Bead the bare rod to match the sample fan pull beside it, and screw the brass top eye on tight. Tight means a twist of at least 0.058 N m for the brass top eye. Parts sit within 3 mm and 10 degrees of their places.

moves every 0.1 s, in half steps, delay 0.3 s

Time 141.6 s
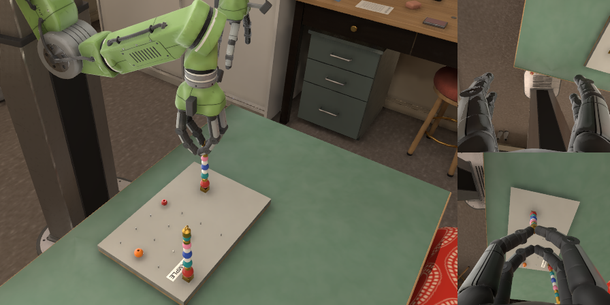C539 R492639427500600500593499464000t518494647i518509647m482506646r482496646e424602454 L506625507500600500466500406126t518574647i518426647m482426647r482574647e447583550

Rt501525485i499462474m500467478r500533477
R497500499501502502500t501527483i499459471m500464475r500536474
R494500501501516502500i499460471
R492500503500530500500i499459471
R493500504500536500500t501524485i499462474m500468478r500533477
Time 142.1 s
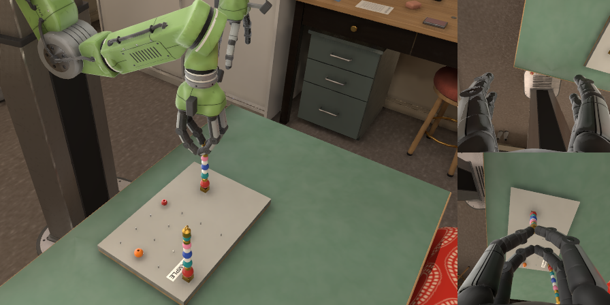C539 R492639427500600500593500464000t518494647i518509647m482505646r482496646e424602454 L506625507500600500466500406126t518574647i518426647m482426647r482574647e447583550

R493498504501538502500t501518490i499470482m500475486r500525485
R493498504499538503500t501512494i499478488m500483491r500517491
R493500504499534503500i499477488
R495500503500522500500t501515492i499474485m500479488r500521488
Rt501518490i499470482m500475485r500525485
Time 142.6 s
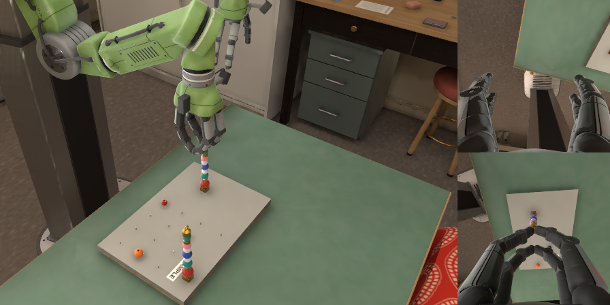C539 R490639427500600500577500437000t517494647i518509647m482506646r482496646e423602454 L506625507500600500466500406126t518574647i518426647m482426647r482574647e447583550

Rt501521488i499467479m500472482r500528482
Rt502523486i499464475m500469479r500531478
Rt502526484i499461472m500466476r500534475
Ri499459471m500465475r500536474
Rt501526484i498459471
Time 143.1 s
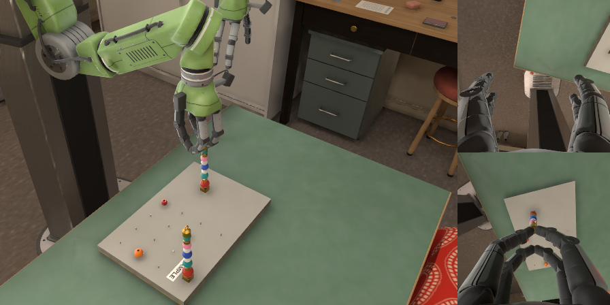C539 R490639428501600499571499430000t517494647i518509647m482506646r482496646e422603454 L506625507500600500466500406126t518574647i518426647m482426647r482574647e447583550

R498498504501506502500i498459470
R496498505501520502500i498459470
R496500505501532502500i498459470
R494500506501536502500i498459470
R494498506500538500500t501524486i498462474m500468478r500532478
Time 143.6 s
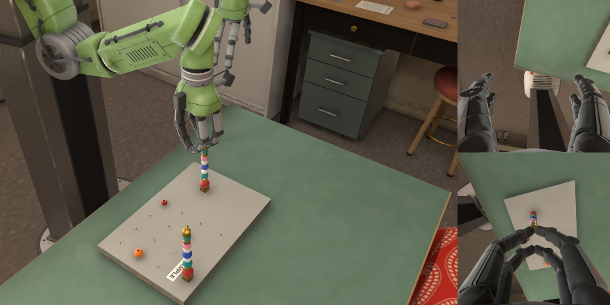C539 R490639428500600500566500425000t518494647i518509647m482506646r482496646e422603455 L506625507500600500466500406126t518574647i518426647m482426647r482574647e447583550

R494500506500538500500t501520489i498467479m500472483r500528483
R496500505501532502500t501518490i498469481m500475485r500525485
R496500505503518501500t501521488i498466478m500471482r500529481
Rt501515493i499476487m500480489r500520489
Rt500504499i500494498m500495498r500505498
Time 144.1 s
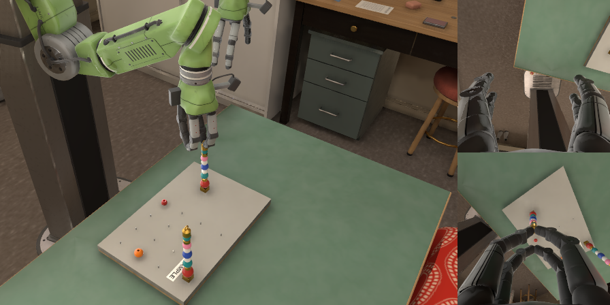C539 R489639429500600499538499408000t518494647i518509647m482506646r482496646e421603455 L506625507500600500466500406126t518574647i518426647m482426647r482574647e447583550

Rt500499500i500501500m500501500r500499500
Rt500499500i500502500m500501500r500499500
Rt500498500i500502500m500501500r500499500
Rt500497500i500503500m500502500r500498500
Rt501492500i500507500m500506500r500493500
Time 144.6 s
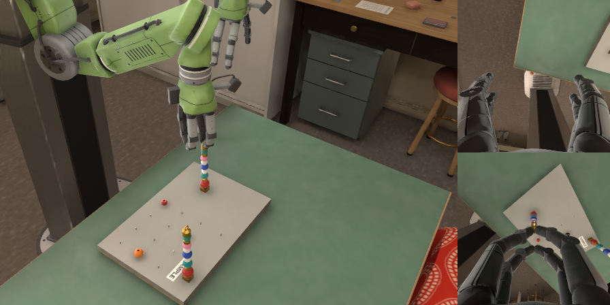C539 R489639430500600500536500407002t517492647i518511647m482508646r482494647e421603455 L506625507500600500466500406126t518574647i518426647m482426647r482574647e447583550

Rt501487499i500512499m500510500r500489500
Rt501490499i500508499r500490500
Rt500496499i500503499r500493500
Ri500499500
Rt500501500
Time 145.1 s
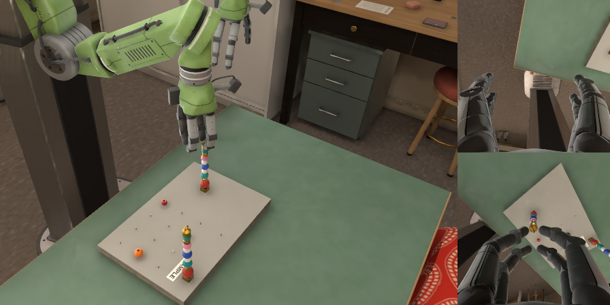C539 R489639429500600500536500407023t518481646i518520647m482516646r482485647e421603455 L506625507500600500466500406126t518574647i518426647m482426647r482574647e447583550

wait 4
R498498501
hold
hold
R503498493500452500500
R509498488500402500500
R511498488500382500500
R514500492500382500500
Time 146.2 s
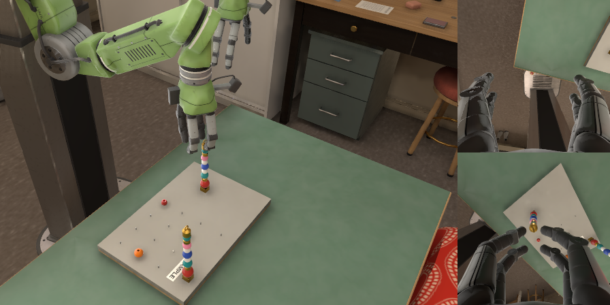C539 R489639429500600500540500408022t518481646i518519647m482518646r482482647e422603455 L506625507500600500466500406126t518574647i518426647m482426647r482574647e447583550

R517498494499382498500
R517498497499382498500
R515498502500382500500
R516498507500380500500
R515498509499380498500
